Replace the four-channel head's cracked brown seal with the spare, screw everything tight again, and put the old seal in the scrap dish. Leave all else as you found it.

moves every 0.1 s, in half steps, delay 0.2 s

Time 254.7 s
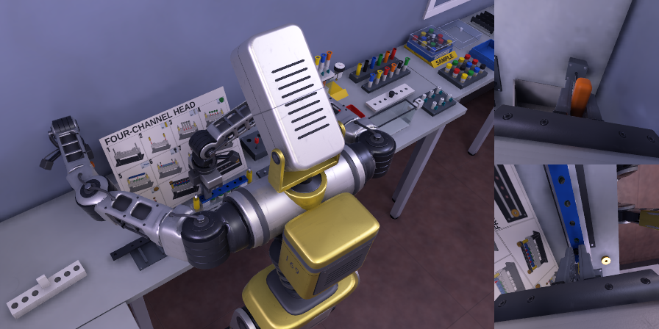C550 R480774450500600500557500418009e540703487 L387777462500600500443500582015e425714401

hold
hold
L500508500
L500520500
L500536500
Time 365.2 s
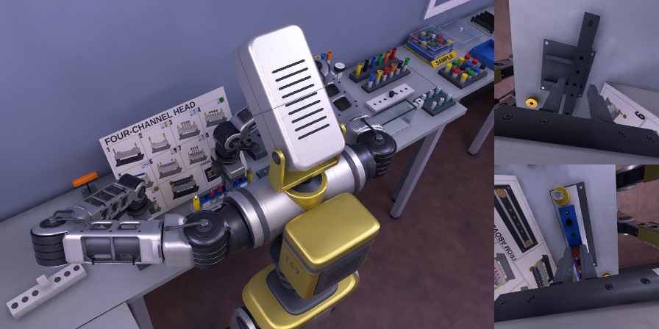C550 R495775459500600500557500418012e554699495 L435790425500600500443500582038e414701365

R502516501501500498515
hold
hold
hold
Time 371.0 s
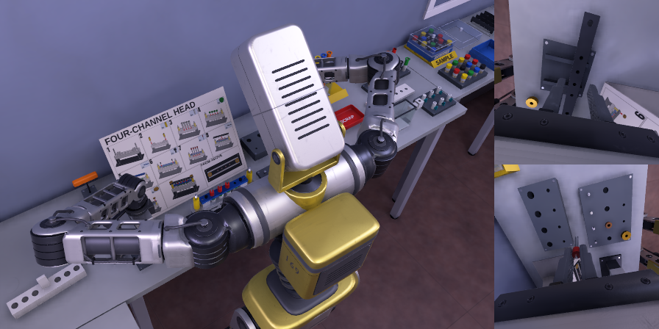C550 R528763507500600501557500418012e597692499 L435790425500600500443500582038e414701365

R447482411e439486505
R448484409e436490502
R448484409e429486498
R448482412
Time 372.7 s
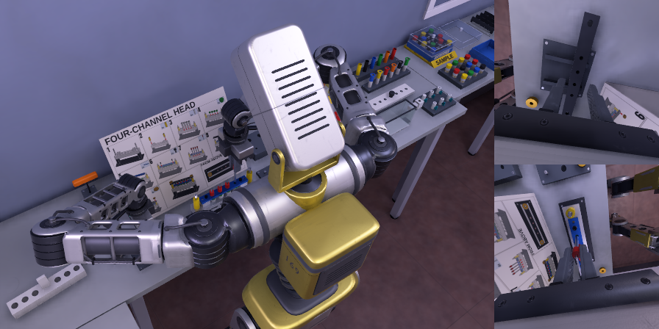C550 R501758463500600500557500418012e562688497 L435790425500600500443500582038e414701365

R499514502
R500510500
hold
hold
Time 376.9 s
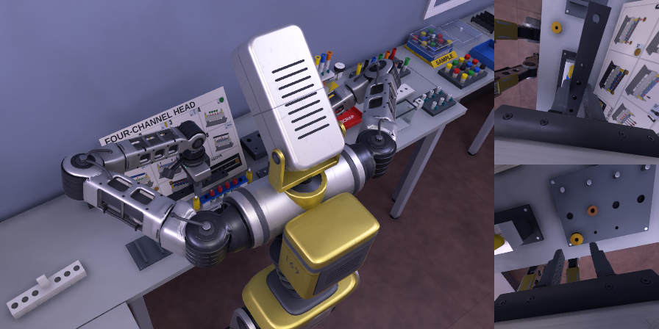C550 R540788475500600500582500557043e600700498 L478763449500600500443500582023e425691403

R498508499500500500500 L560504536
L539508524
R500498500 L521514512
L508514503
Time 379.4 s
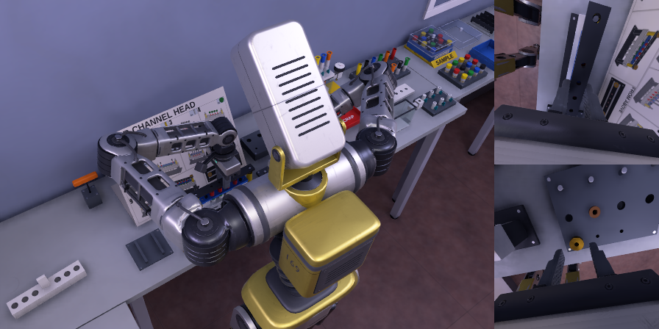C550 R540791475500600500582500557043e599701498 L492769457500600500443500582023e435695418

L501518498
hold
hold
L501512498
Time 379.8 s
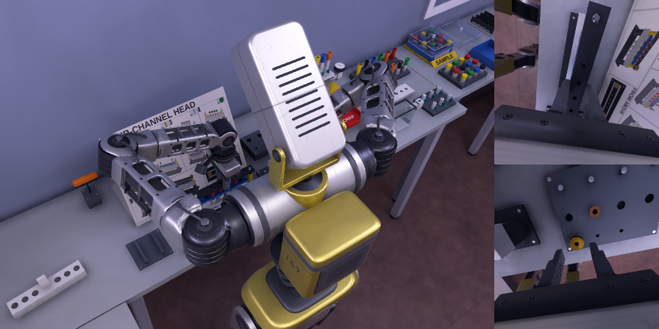C550 R540791475500600500582500557043e599701498 L492771457500600501443499582023e435696418

L501508498
L503506499
hold
L502506501
L499500502
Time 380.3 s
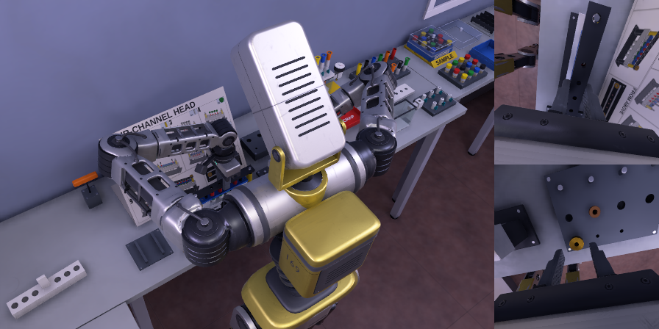C550 R540791475500600500582500557043e599701498 L493771457500600500443500582023e435697418

L497498501
hold
L497500501
L498500499
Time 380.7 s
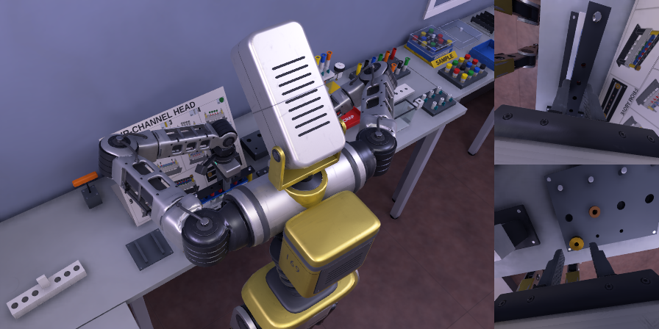C550 R540791475500600500582500557043e599701498 L493771457500600500443500582023e435697418

hold
L499500497
hold
hold
L501500498
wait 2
L503500499
L502500501
hold
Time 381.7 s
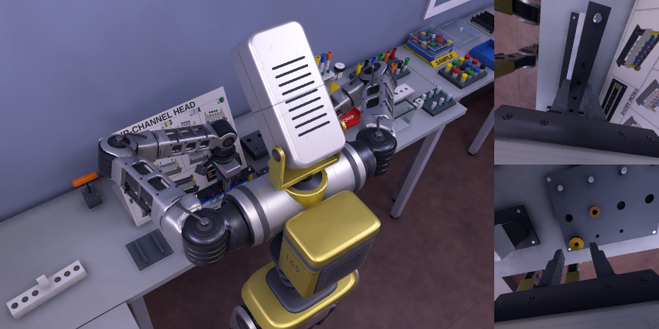C550 R540791475500600500582500557043e599701498 L493771457500600500443500582023e435697418

hold
L498500499
L498506499
L498510499
L500508500
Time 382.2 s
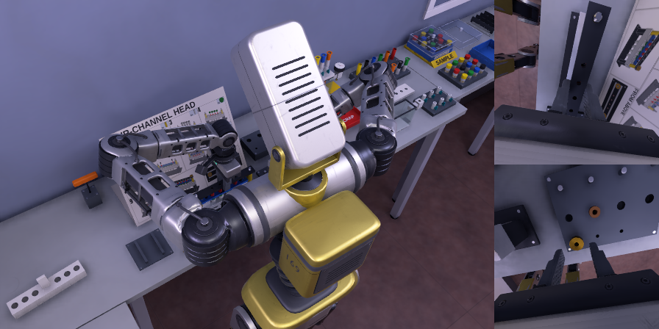C550 R540791475500600500582500557043e599701498 L493771457500600500443500582023e435697418

hold
hold
L500502500500500500513
hold
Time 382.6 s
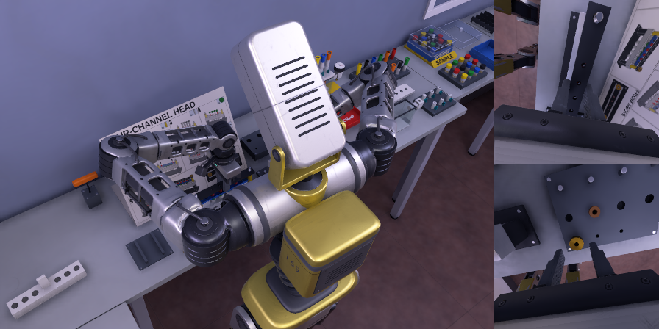C550 R540791475500600500582500557043e599701498 L493773457500600500443500582023e435698418

hold
L499502502
L499494502
L500484500
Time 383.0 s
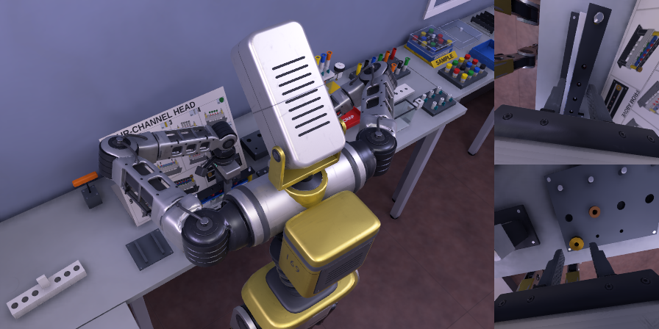C550 R540791475500600500582500557043e599701498 L493773457500600500443500582036e435698418

L500468500
L500452500
L496454492500490500500
L487474479499476502500
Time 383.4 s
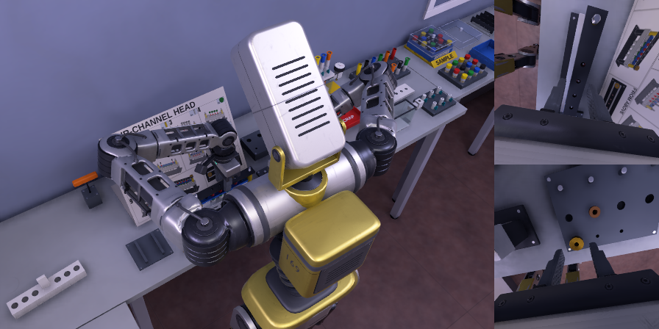C550 R540791475500600500582500557043e599701498 L492769457500600500443500582036e435696417

L475492462500456500503e475488469
L464504447500436500500e464492454
L455512434500420500504e456502437
L451516426498412499500e452506424
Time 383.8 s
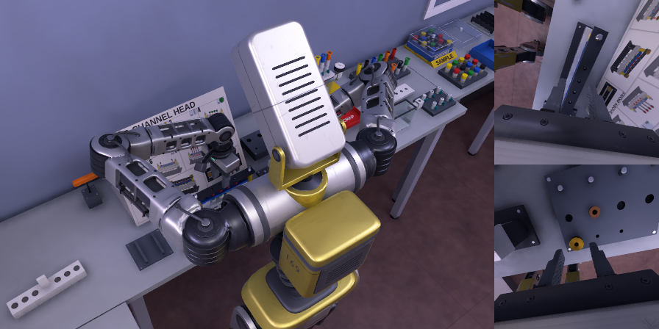C550 R540791475500600500582500557043e599701498 L490763452500600500429500570036e431692413

L450514423498408499500
L449514422500408500500
L452524424500410500504
L455536431499416502500
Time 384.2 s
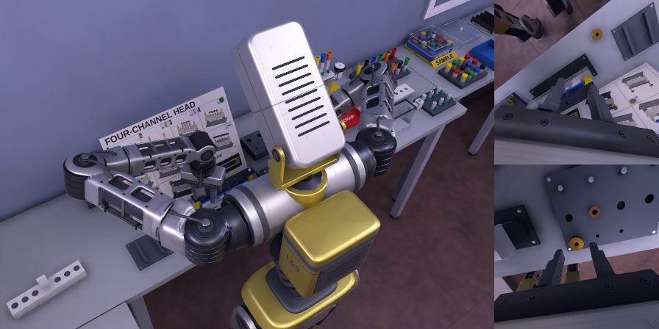C550 R540791475500600500582500557043e599701498 L479765437500600500401500513040e421693397

L463556444497432501500
L474578463500454500500e495538458
L485588480500474500500e502540487
L494582491e506538506
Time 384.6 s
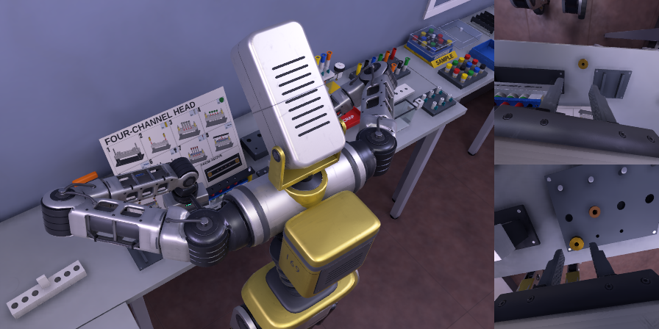C550 R540791475500600500582500557043e599701498 L469774422500600500412500453044e415699378

L499564497
L500542500
L501522503
L500508500
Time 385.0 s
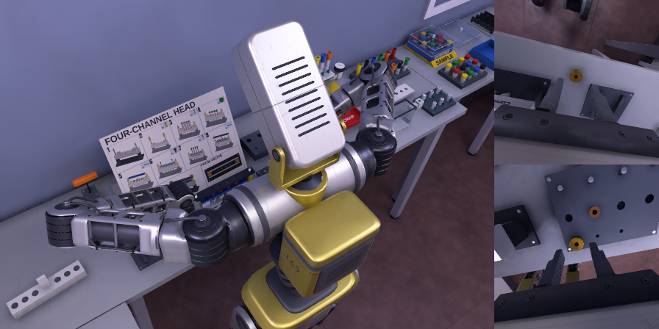C550 R540791475500600500582500557043e599701498 L467791419500600499418500443044e416707378

hold
hold
hold
R500508500 L501508503
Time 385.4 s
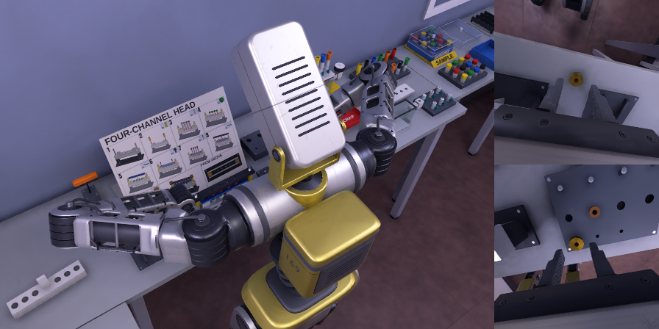C550 R540791475500600500582500557043e599701498 L467794419500600500418500443044e416709378

R500518500 L501518503
R500532500 L499530502
R498540499 L499538502
R500534500 L500534500
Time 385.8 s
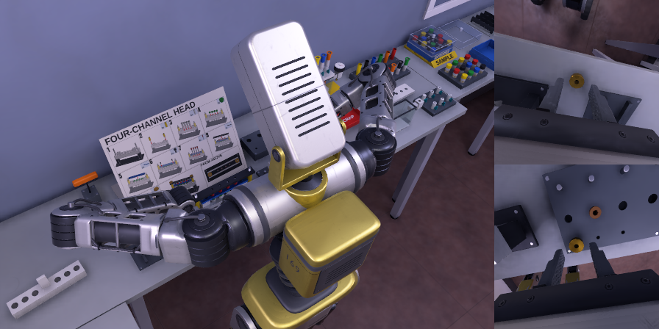C550 R540795475500600500582500557043e598703498 L467798420500600500418500443044e417711379

R500522500 L500522500
R500510500 L500510500
hold
hold
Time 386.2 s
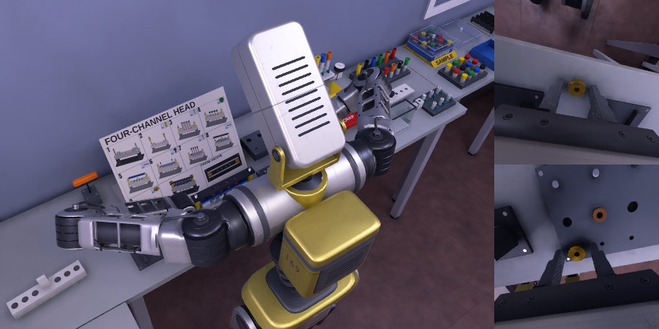C550 R540801475500600500582500557043e596706498 L467803420500600500418500443044e417714380

R500500500500500500460 L500500500500500500460
R500500500500500500460 L500500500500500500460
R500500500500500500471 L500500500500500500465
hold
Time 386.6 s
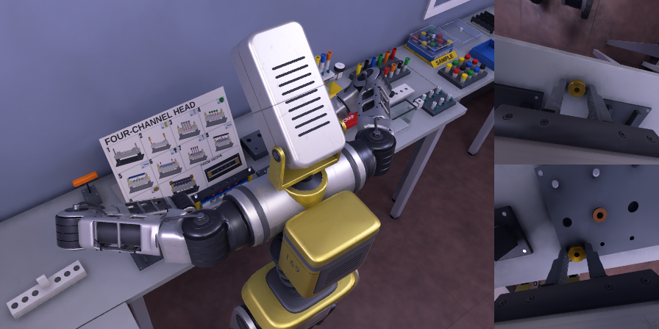C550 R540801475500600500582500557025e596706498 L467803420500600500417500443027e417714380

R500498500 L500498500
R500488500 L500490500
R500472500 L500478500
R500448500 L500458500e493474496
R500426500 L500436500e491462492
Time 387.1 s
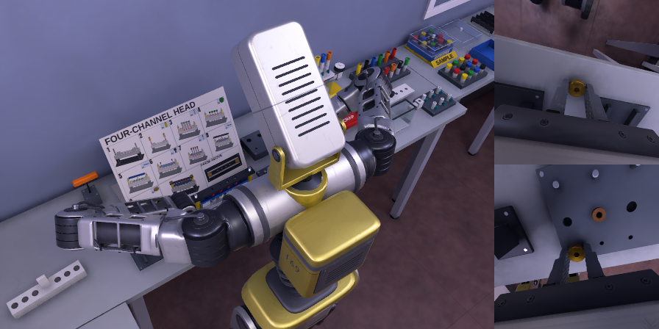C550 R540798475500600500582500557025e597705498 L467801420500600500417500444027e417713379

R500408500 L500418500e490456486
R498398499498498499500 L500406500500498500500e491452482
R489398498498486499500 L501402503500496500500e494454484
R475406495501470498500 L503404507500490500500e495454489
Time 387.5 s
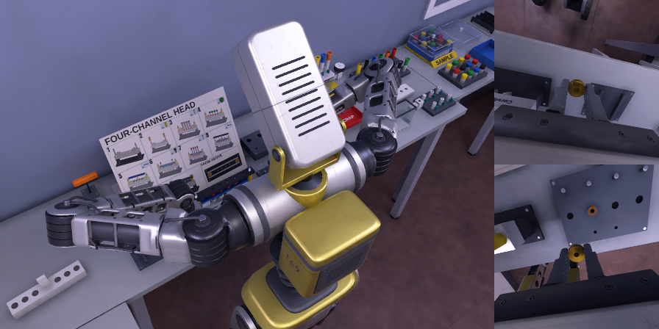C550 R540781475500600500582500557025e601698498 L467787420500600500418500443027e415706378

R452430492501444498500 L505414521500470500500e499460509
R430458489500418500500 L507430536500444500500
R417482487500402500500 L511456551498422499500
R415496484500398500500e407492505 L515478561498406499500e509492562
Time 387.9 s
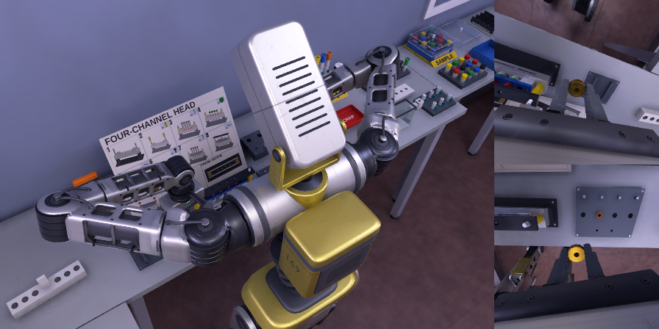C550 R532763474500600500559500580025e598687498 L468766423500600501429500430027e414696376

R427502487499412502500e421496500 L517492564500400500500e520496564
R443504491499434502500 L515498563502400501500e517502557
R468510493500460500500 L515502553502414501500e515508546
R487514498500482500500 L511504541502436501500e513508535
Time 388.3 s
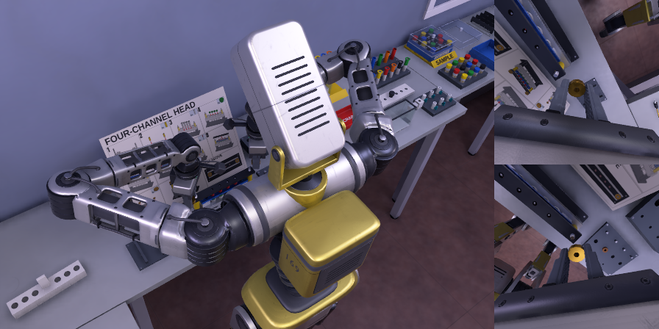C550 R515762471500600500494500600025e579685500 L471762436500600499491499400027e417694388

R496510499 L506508523500462500500e507506522
L503514509500484500500e503506509
R500500500502500501500 L501510503
L500504500
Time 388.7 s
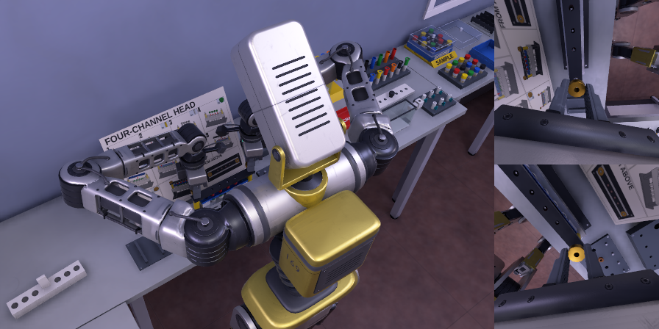C550 R512764470500600500481500598025e574687499 L473763443500600499533499405027e420695396

R502498501500500500500 L500500500501500498500
hold
L500500500500500500500
R500502500
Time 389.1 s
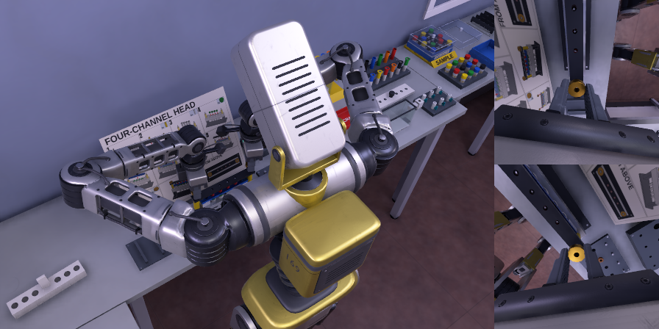C550 R512764470500600500481500598025e574686499 L473764444500600500533500406027e421696396

R500506500 L500506500
R500510500 L498510499
R500514500 L498514499
R500512500 L500512500
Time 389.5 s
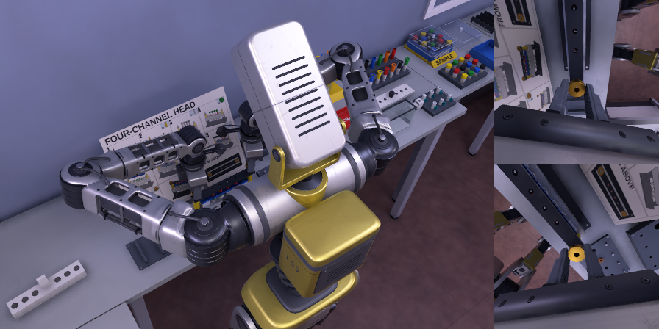C550 R512765470500600500481500598025e574687499 L473765444500600500533500406027e421696396

R500506500 L500506500
L500502500
hold
R500500500
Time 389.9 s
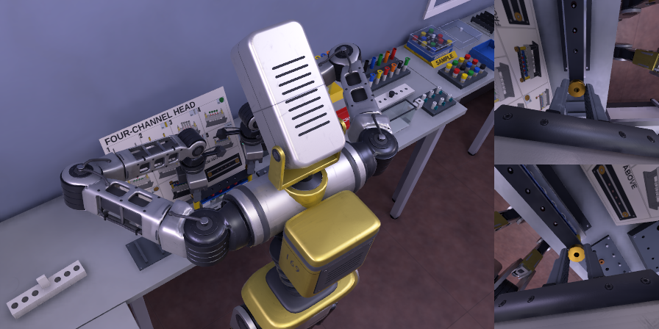C550 R512767470500600500481500598025e573688499 L473767444500600500533500406027e421697396

hold
R500502500 L500502500
R500504500500508500500 L500504500500508500500
R500504500500548500500 L500504500500548500500
R500502500500592500500 L500504500500592500500
R500502500500612500500 L500504500500612500500e501490503
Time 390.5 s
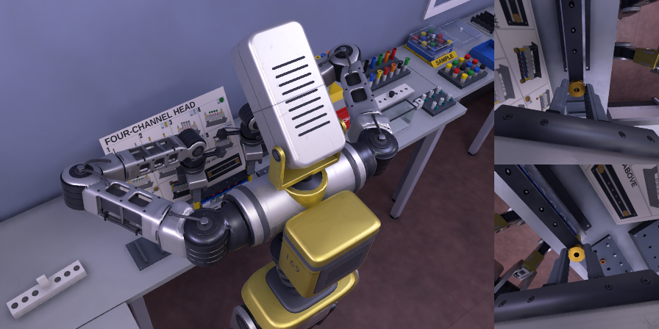C550 R512768470500600500488500599025e573688499 L473767444500600500526500404027e421697396

R500502500500616500500e500500500 L500504500500618500500
R500502500500616500500 L500504500500618500500
R500502500500616500500 L500504500500618500500
R500502500500616500500 L500504500500618500500e502490504
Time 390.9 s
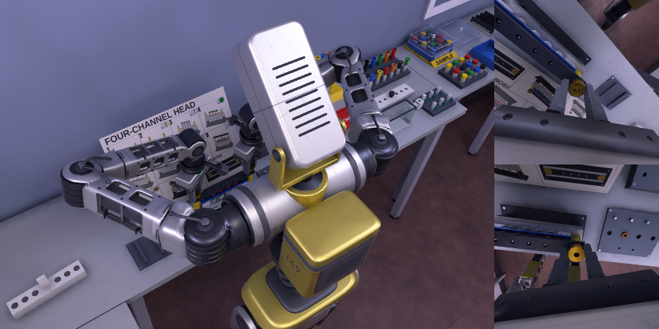C550 R512768470500600500566500575025e574689500 L473767444500600500446500416027e421696397

R500502500500616500500 L500504500500618500500
R500502500500616500500e500502500 L500504500500616500500
R500502500500616500500 L498504499500616500500
R500502500500618500500 L498504499500618500500
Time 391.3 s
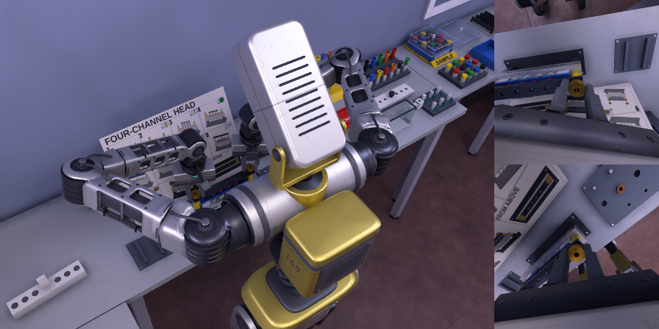C550 R512768470500600500600500497025e574690500 L473767444500600500401500488027e421694398

R500502500500618500500 L498504499500618500500e500492500
R500502500500616500500 L498504499500618500500
R500502500500616500500e500500500 L498504499500618500500
R500502500500616500500 L498504499500616500500
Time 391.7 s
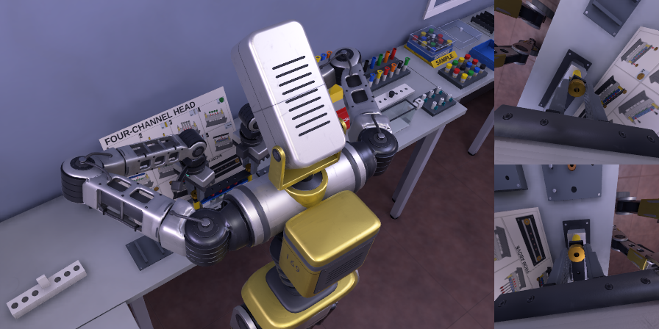C550 R512768470500600500561500420025e574692500 L473768444500600500428500569027e421693398

R500502500500616500500 L498504499499616502500e501490503
R500502500500616500500 L498504499499618502500
R500502500500616500500 L497504501500618500500
R500502500500616500500 L497504501500616500500
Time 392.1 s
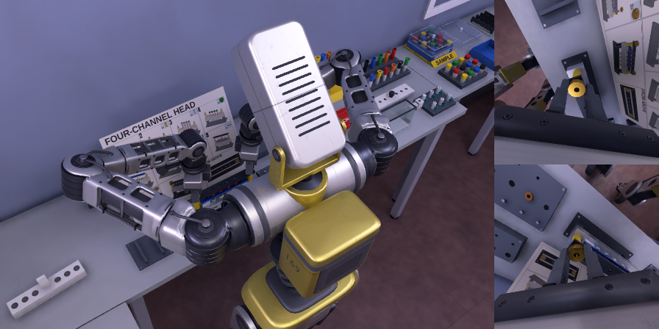C550 R512768470500600500467500406025e575693500 L473768444500600500519500598027e422691398

R500502500500616500500e499504502 L497504501500616500500e502492501
R500502500500616500500 L497504501500618500500
R500502500500616500500 L499504502500618500500
R500502500500616500500 L499504502500616500500
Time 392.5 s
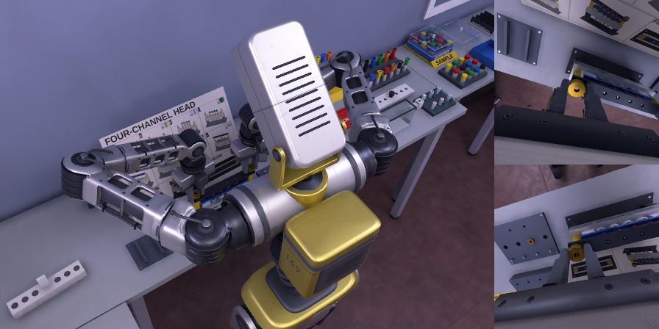C550 R512768470500600500410500456025e575694500 L473768443500600500582500558027e422690398

R500502500500608500500e502504501 L499504502500608500500e504492505
R500502500500568500500 L499504502500568500500
R500502500500524500510 L499504502500526500510
L499504502500506500508
